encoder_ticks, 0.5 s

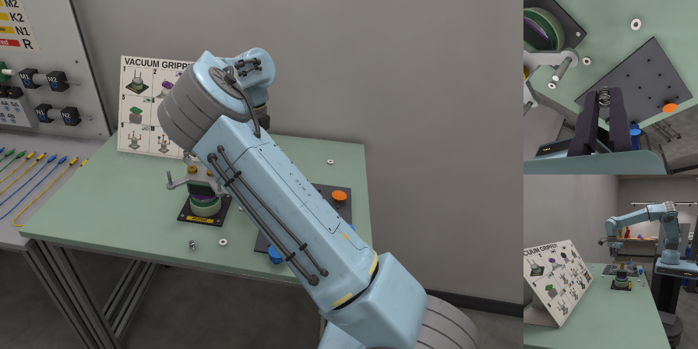R joints 6 57 -66 85 28 87 90, 498 -372 167, 0 0 -100, -23 -97 0, 13. Torso joints 560. Base. Camera 149 261 651, 35 -70 -62, -89 -46 2
2112,2694,1293,3018,2364,3041,3070,13,560,0,0,2048

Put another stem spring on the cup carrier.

2076,2697,1286,2961,2337,3090,3134,7,560,0,0,2048
